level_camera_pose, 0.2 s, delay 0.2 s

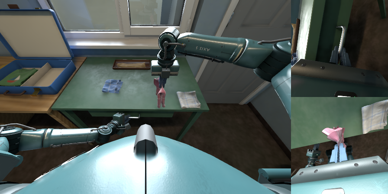R 80 351 375, 0 100 0, 100 0 0, 3. L -110 598 332, 40 56 73, -2 80 -61, 10. Base. Head 0 50. Camera 1268, 0 76 65, 100 0 0
R520588344500600500600500500003 L472649333540556573498580439010 B500500500 E500500

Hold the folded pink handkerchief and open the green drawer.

R520588344500600500600500500004 L472649330540557572498579438000
